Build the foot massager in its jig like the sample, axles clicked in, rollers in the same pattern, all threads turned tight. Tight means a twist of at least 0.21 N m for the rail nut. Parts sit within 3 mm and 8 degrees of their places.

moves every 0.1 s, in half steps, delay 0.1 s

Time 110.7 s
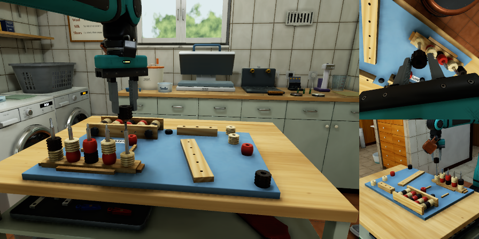C516 R467535386500600500422500437036

hold
hold
hold
hold
R502498496
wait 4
R498514500
R496528500
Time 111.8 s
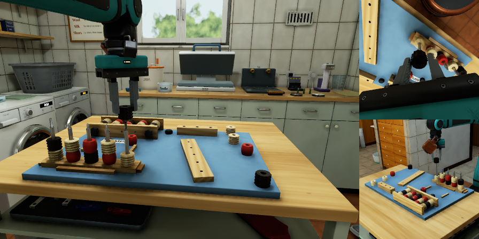C516 R467535386500600500422500437036

R496544500
R498550500
R500568498
R500582498
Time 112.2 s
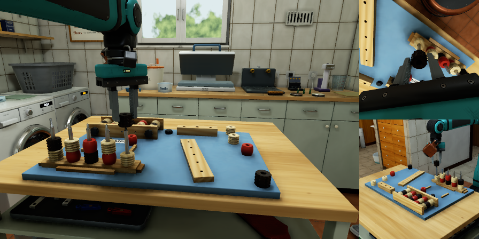C516 R467541386500600500422500437036

R500588498
R500580498
R500554498
hold
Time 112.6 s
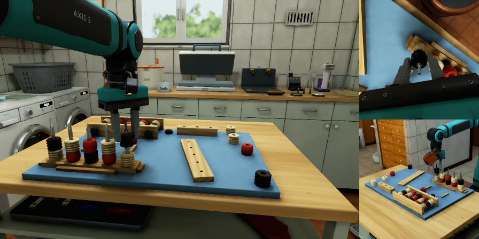C516 R467554386500600500422500437036

hold
hold
hold
R500498498500500500514
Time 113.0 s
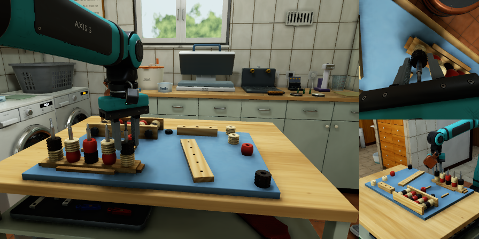C516 R467558386500600500422500437036

hold
hold
hold
R498482498
R498452498
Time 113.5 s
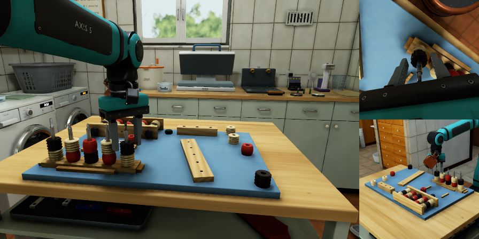C516 R467558386500600500422500437050

R500416500
R504382500
R524380513
R555400530
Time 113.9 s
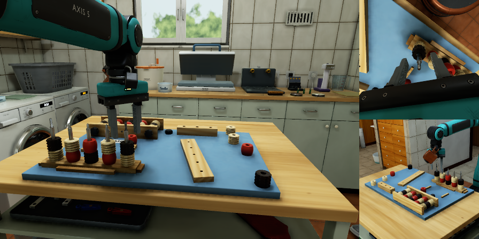C516 R467547386500600500422500437050

R588442551
R612486564
R622518568
R626534568
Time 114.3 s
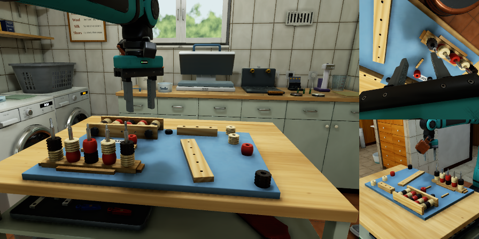C516 R478535393500600500422500437050

R626540568
R624542568
R624544570
R624544570
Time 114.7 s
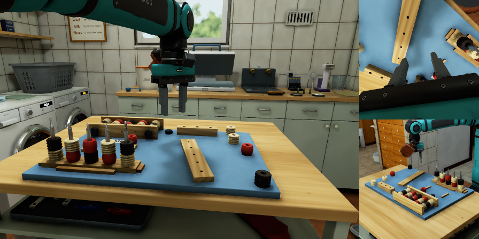C516 R501542406499600500422499437050

R624542570
R624542570
R622542568
R622542570
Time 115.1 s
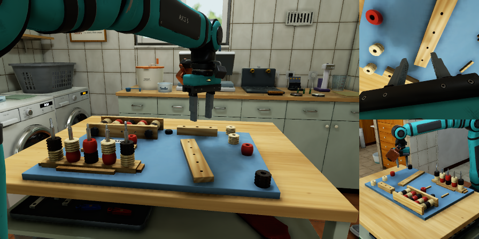C516 R519548417499600500422499437050

R618542568
R612542564
R590542551
R559538532
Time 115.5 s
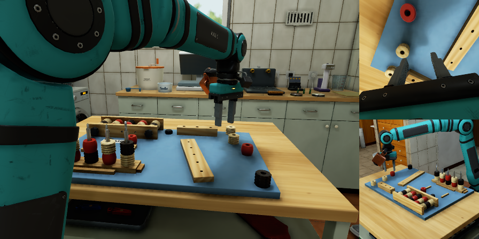C516 R539556429499600500422499437050

R527530515
R508514504
hold
hold
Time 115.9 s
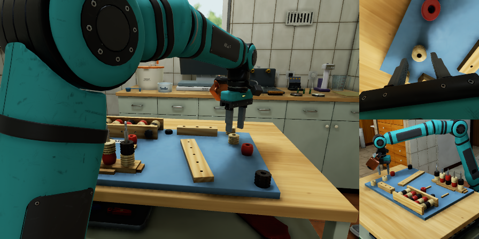C516 R546561433500600500422500437050

hold
R498498498
hold
R496498498
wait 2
R498512498
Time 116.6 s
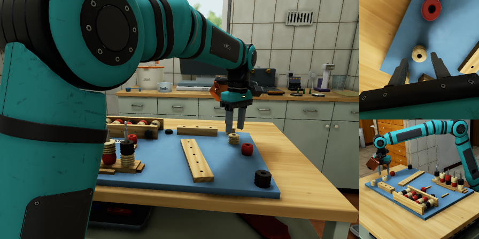C516 R546562433500600500422500437050

R498528498
R498540500
R496540500
R496526500
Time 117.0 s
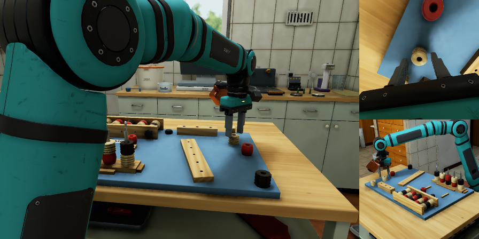C516 R546566433500600500422500437050

hold
hold
hold
hold
R498496498500500498460
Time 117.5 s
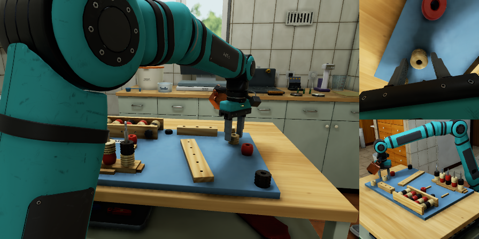C516 R546569433500600500422500437050

R498496498500500498460
R498496498500500500460
R498498498500500500490
R490488496500500500490
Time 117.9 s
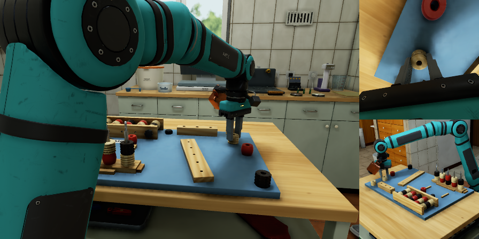C516 R546569433500600500422500437031

R472468489500500500490
R443452480
R409446471
R383452462
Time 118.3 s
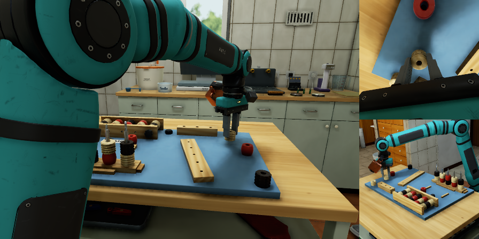C516 R539564431500600500422500437031

R369458457
R365462455
R363464457
R363464457
